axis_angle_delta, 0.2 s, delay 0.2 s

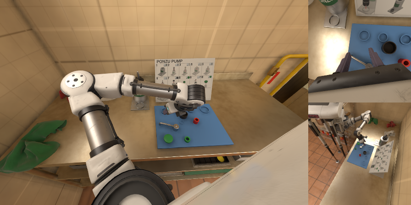R 545 -263 997, 50 3 -87, -2 -100 -5, 54. Base. Head -24 44. Camera 245 -33 1419, 65 -29 -70, -41 -91 0

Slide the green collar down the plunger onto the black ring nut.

position: -9.5 -2.4 -3.2; rotation: -0.07 -0.83 0.56 10.5
base: 0.0 0.0 0.0
head: -0.1 0.0
